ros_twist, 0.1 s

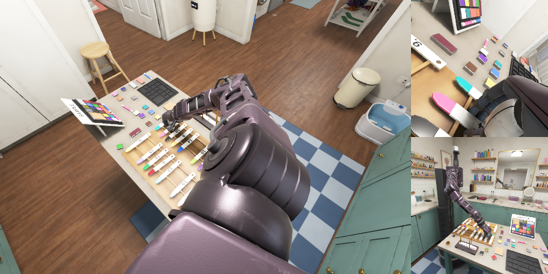R 458 -463 16, 4 4 -100, 96 -29 2, 15, tips 12 24 105, 20 52 106, 5 52 106, -9 33 56, -18 33 50. Base. Head -64 56. Camera 82 -66 706, 24 -50 -83, -90 -44 0

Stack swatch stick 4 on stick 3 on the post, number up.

twist: {linear: {x: 0.000, y: 0.000, z: 0.000}, angular: {x: 0.00, y: 0.00, z: 0.00}}
gripper: {position: 0.000}
thumb: {thumb_x: 0.000, thumb_y: 0.026, thumb_z: -0.010}
index: {index_x: 0.001, index_y: -0.009, index_z: -0.004}
middle: {middle_x: 0.000, middle_y: -0.009, middle_z: -0.003}
ring: {ring_x: 0.001, ring_y: -0.006, ring_z: -0.017}
little: {little_x: 0.004, little_y: -0.001, little_z: -0.013}
cmd_vel: {linear: {x: 0.000, y: 0.000}, angular: {z: 0.00}}
head: {pan: 0.00, tilt: 0.00}
